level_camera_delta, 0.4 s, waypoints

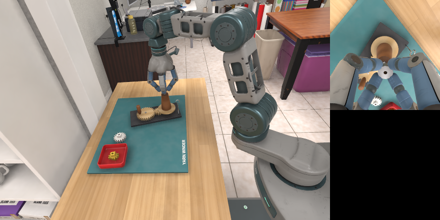R -53 450 720, 0 100 -1, -1 -1 -100, 21, tips 0 -19 157, 20 0 156, 0 21 156, -20 0 157. Base. Camera 607, -7 62 78, 99 10 0

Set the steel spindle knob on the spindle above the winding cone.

R500502502500500500485t500507496i487500493m500488494r513500493 B500500500
